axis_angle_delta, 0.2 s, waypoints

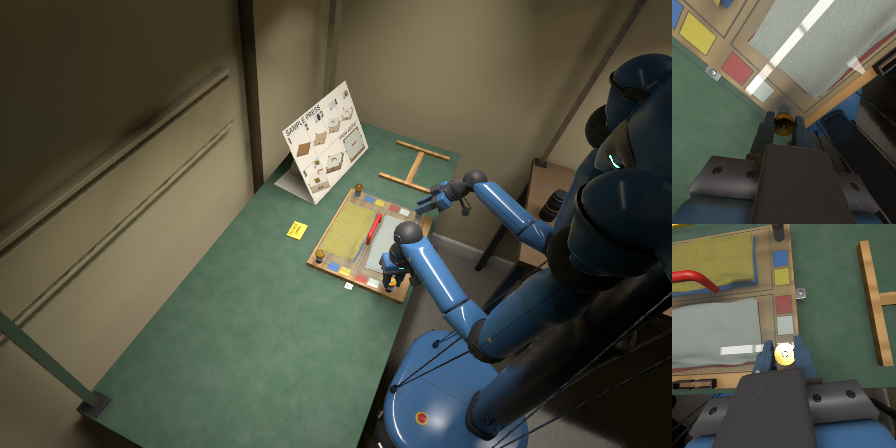R 436 -277 53, 58 13 -80, 22 -97 0, 28. L 385 63 46, -1 1 -100, -75 -66 0, 27. Base. Camera 265 770 1069, 28 -59 -75, -85 -52 9

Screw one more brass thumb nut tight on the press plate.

right position: 0.0 0.0 0.0; rotation: -0.11 -0.97 0.22 0.3; gripper: 0.0
left position: -0.1 0.0 0.0; rotation: -0.01 0.01 -1.00 36.8; gripper: 2.0
base: -0.1 0.1 0.0
